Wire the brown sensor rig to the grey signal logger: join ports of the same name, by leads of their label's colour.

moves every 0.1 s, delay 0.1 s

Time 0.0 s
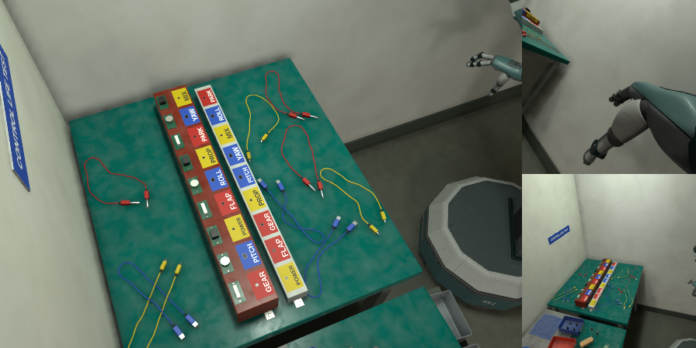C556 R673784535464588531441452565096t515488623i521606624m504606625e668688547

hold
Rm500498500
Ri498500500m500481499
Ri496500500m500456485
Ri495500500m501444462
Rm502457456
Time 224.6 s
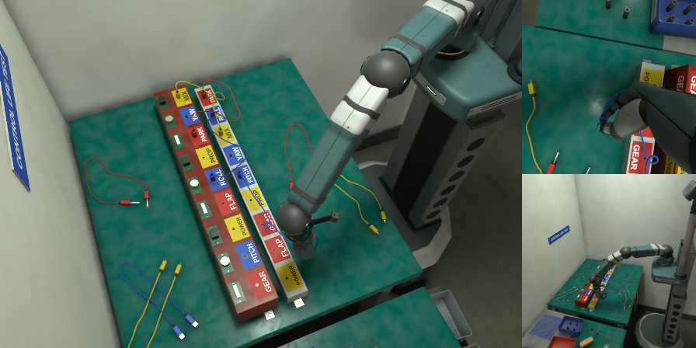C556 R530789398523565573496575435002t516535624i516558625m507544566e561681434

R493505496494483500500
R493505496495482500500
R492506495495482500500
R491508495495483501500
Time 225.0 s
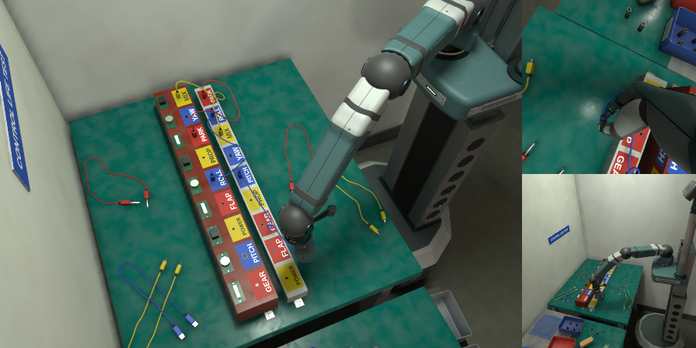C556 R526792395501571570517569430002t516535624i516558625m507544566e562682434

R491508495495484501500
R494505497497490500500
hold
hold
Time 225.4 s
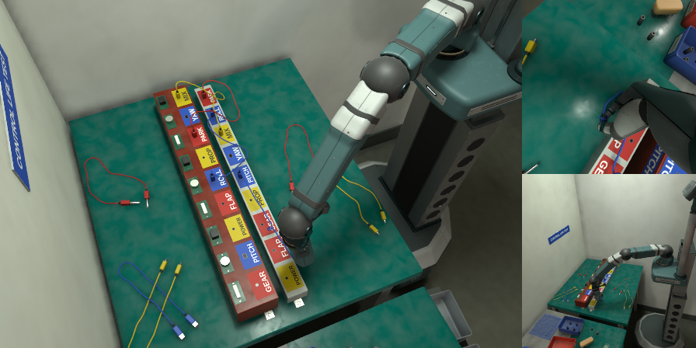C556 R522795393488575565530565430002t516535624i516558625m507544566e562685434

R500500501500500500500
R499500502
R493499509
R488498515499500501500
R488497511496498503500
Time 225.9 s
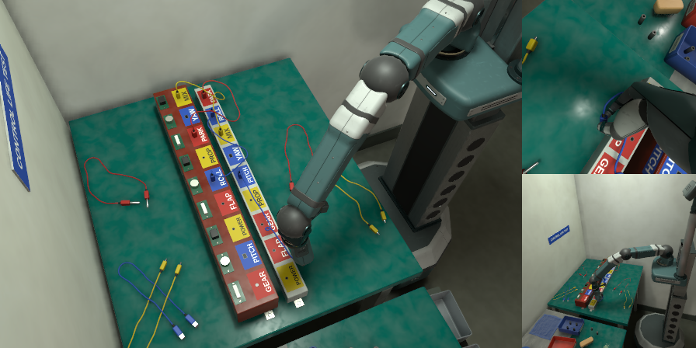C556 R522795394488575565530565430002t516535624i516559625m507544566e561684434

R491497503493495505500
R496497499491492507500
R498496499490491509500
R499495500490491510500
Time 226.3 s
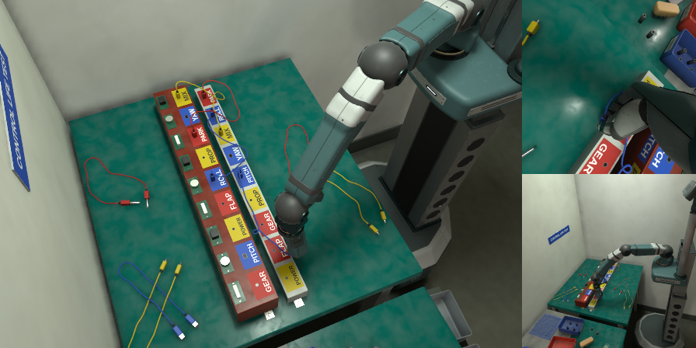C556 R517794397478579557531561427002t516535624i516558625m507544566e559676437

R499496501491491509500
R499498500495495506500
R500499500498498502500
R500500500
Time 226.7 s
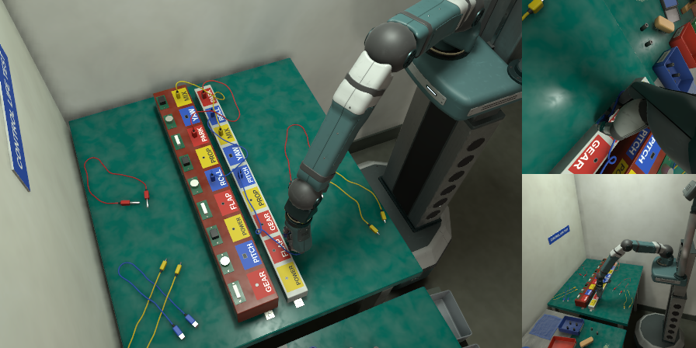C556 R516793397463582543532555423002t516535624i516558625m507544566e561667438

hold
hold
hold
R499494500497508501500
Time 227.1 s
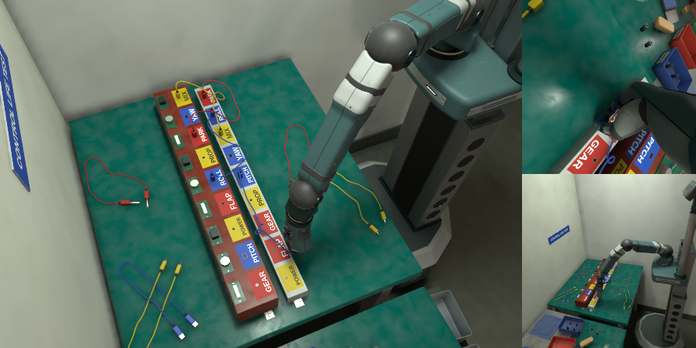C556 R516793397462582543532555423002t516535624i516558625m507544566e561666438

R497487499495515501500t500505499i501495499
R495485498494517501500t500506499i501494499m500500499
R493488497493517501500t500505499
R491489495493517501500m500501499
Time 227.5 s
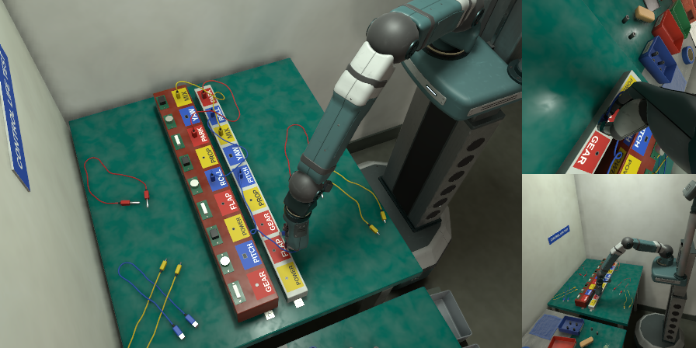C556 R514788396470585544514549414002t515535624i516558625m507544566e561662440

R490490495493516501500t500506498
R490491496493516501500
R490491496493517500500
R489491495493517500500
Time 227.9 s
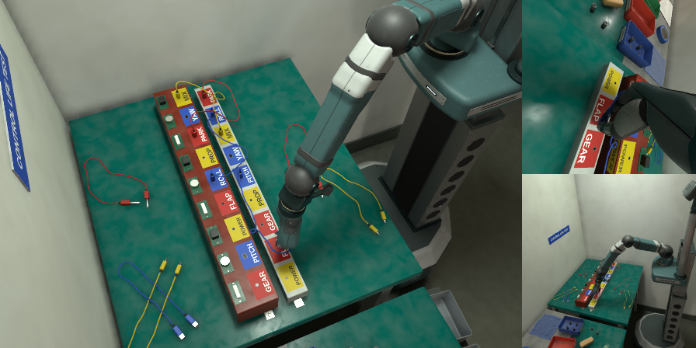C556 R511784394480589541491540409002t515535624i516558625m507545565e561659442

R488491495492516500500
R488492495492516500500
R488493495492516500500
R488493495491516500500
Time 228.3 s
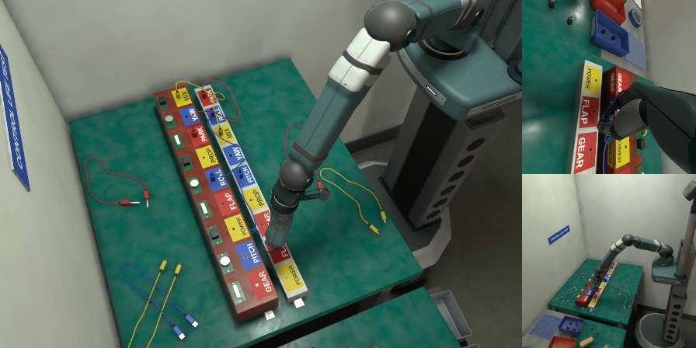C556 R506780391490594534468529410002t515535624i516558625m507545565e560658443

R488493496491516500500
R488494496491516499500
R488494495491515499500
R488495495491515499500
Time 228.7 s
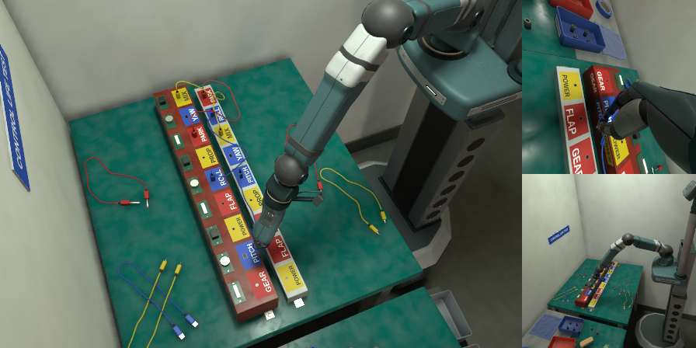C556 R501778389498598522447518417002t515535624i516558625m507545565e558657445

R488495496490515499500
R488496496490515499500
R488496496490515499500
R488497496490515498500
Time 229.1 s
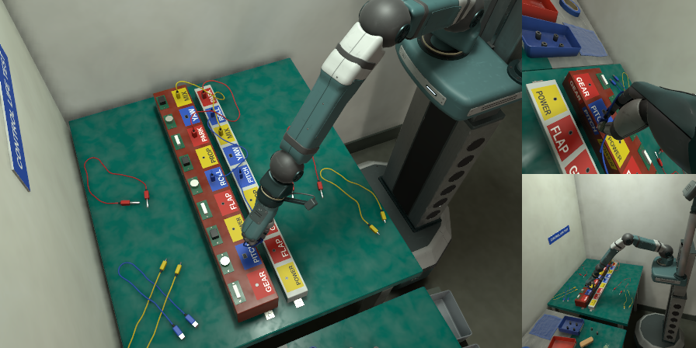C556 R496776386503600507429508430002t515535624i516558625m507545565e557658446

R489498496489515498500
R489499496489514499500
R489500497489514498500
R490502497489514498500
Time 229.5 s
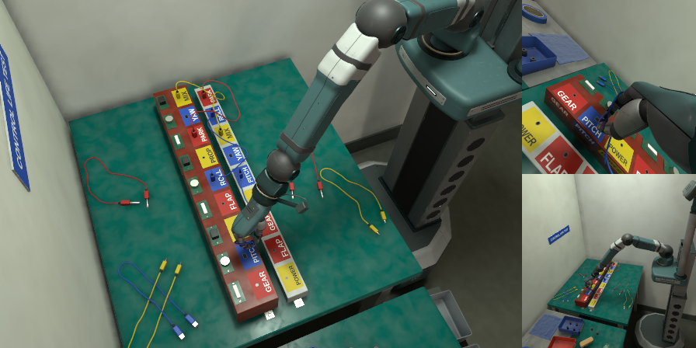C556 R492775384506599492417501445002t515535624i516558625m507545565e556659447

R491504497488513498500
R493507499488513498500
R495509500489512498500
R497506500493507499500
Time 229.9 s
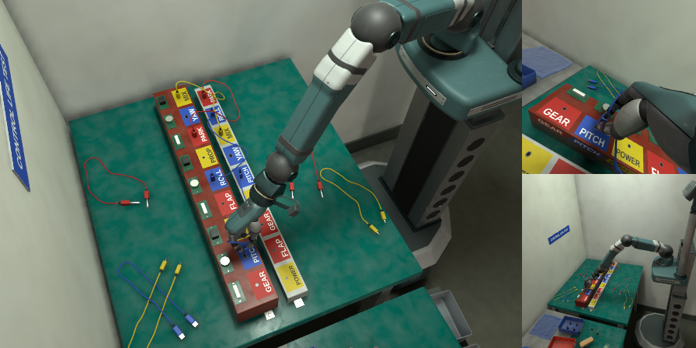C556 R488777382506596471406496466002t515535624i516558625m507545565e554662447

hold
hold
R500500501500500500500
hold
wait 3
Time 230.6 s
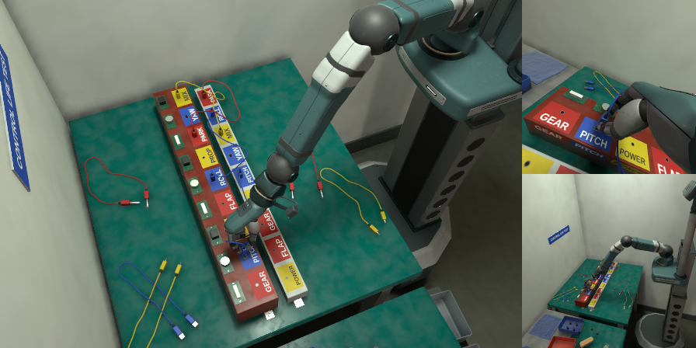C556 R487778382506594467405495470002t515535624i516558625m507545565e553664447

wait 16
R501500499504495502500
R501500498508490505500
R501500497509488506500
R501501497509488506500
